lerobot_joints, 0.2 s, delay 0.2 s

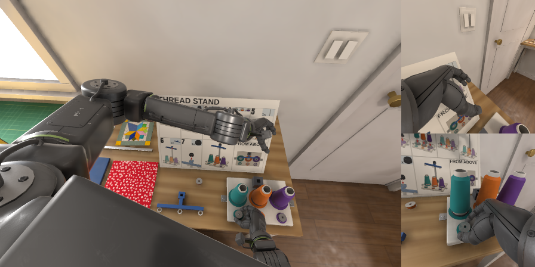R joints -36 11 -23 117 -9 -30 54, 283 -49 28, 13 55 -82, 97 -23 0, 14, tips 14 19 105, 13 56 105, 6 37 57, -8 35 50, -18 34 46. L joints 63 33 -89 116 21 -54 112, 470 -50 229, 0 -63 -78, -100 0 0, 55, tips 12 -5 105, 20 -73 105, 6 -73 105, -8 -34 56, -18 -33 50. Torso joints 849. Base. Head 23 56. Camera 117 28 707, 52 22 -83, 39 -92 0
{"right_j1.pos": -36.4, "right_j2.pos": 11.4, "right_j3.pos": -23.1, "right_j4.pos": 116.9, "right_j5.pos": -8.9, "right_j6.pos": -30.4, "right_j7.pos": 54.0, "right_grip.pos": 18, "right_thumb_x.pos": 13.6, "right_thumb_y.pos": 19.2, "right_thumb_z.pos": 104.8, "right_index_x.pos": 12.9, "right_index_y.pos": 55.6, "right_index_z.pos": 105.4, "right_middle_x.pos": 5.7, "right_middle_y.pos": 37.0, "right_middle_z.pos": 57.3, "right_ring_x.pos": -8.0, "right_ring_y.pos": 34.6, "right_ring_z.pos": 50.2, "right_little_x.pos": -17.9, "right_little_y.pos": 33.9, "right_little_z.pos": 45.7, "left_j1.pos": 62.9, "left_j2.pos": 33.5, "left_j3.pos": -89.1, "left_j4.pos": 116.5, "left_j5.pos": 21.3, "left_j6.pos": -53.8, "left_j7.pos": 112.1, "left_grip.pos": 68, "left_thumb_x.pos": 12.5, "left_thumb_y.pos": -5.3, "left_thumb_z.pos": 104.6, "left_index_x.pos": 20.1, "left_index_y.pos": -73.1, "left_index_z.pos": 105.2, "left_middle_x.pos": 5.5, "left_middle_y.pos": -73.0, "left_middle_z.pos": 104.9, "left_ring_x.pos": -8.0, "left_ring_y.pos": -33.8, "left_ring_z.pos": 55.7, "left_little_x.pos": -17.9, "left_little_y.pos": -32.6, "left_little_z.pos": 49.9, "t1.pos": 848.8, "forward.pos": 0.0, "left.pos": 0.0, "turn_left.pos": 0.0, "pan.pos": 22.9, "tilt.pos": 55.9}

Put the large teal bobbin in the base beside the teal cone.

{"right_j1.pos": -36.5, "right_j2.pos": 11.3, "right_j3.pos": -23.2, "right_j4.pos": 116.8, "right_j5.pos": -9.1, "right_j6.pos": -30.3, "right_j7.pos": 54.0, "right_grip.pos": 43, "right_thumb_x.pos": 12.8, "right_thumb_y.pos": 6.8, "right_thumb_z.pos": 103.8, "right_index_x.pos": 13.0, "right_index_y.pos": 71.4, "right_index_z.pos": 104.5, "right_middle_x.pos": 5.7, "right_middle_y.pos": 37.0, "right_middle_z.pos": 61.6, "right_ring_x.pos": -8.0, "right_ring_y.pos": 33.3, "right_ring_z.pos": 54.6, "right_little_x.pos": -17.9, "right_little_y.pos": 33.9, "right_little_z.pos": 46.8, "left_j1.pos": 62.9, "left_j2.pos": 33.5, "left_j3.pos": -89.1, "left_j4.pos": 116.5, "left_j5.pos": 21.3, "left_j6.pos": -53.8, "left_j7.pos": 112.1, "left_grip.pos": 68, "left_thumb_x.pos": 12.5, "left_thumb_y.pos": -5.6, "left_thumb_z.pos": 104.6, "left_index_x.pos": 20.0, "left_index_y.pos": -73.3, "left_index_z.pos": 105.2, "left_middle_x.pos": 5.6, "left_middle_y.pos": -73.2, "left_middle_z.pos": 104.9, "left_ring_x.pos": -8.0, "left_ring_y.pos": -33.9, "left_ring_z.pos": 55.8, "left_little_x.pos": -17.5, "left_little_y.pos": -32.6, "left_little_z.pos": 49.1, "t1.pos": 848.7, "forward.pos": -0.1, "left.pos": 0.1, "turn_left.pos": 0.0, "pan.pos": 22.8, "tilt.pos": 55.9}
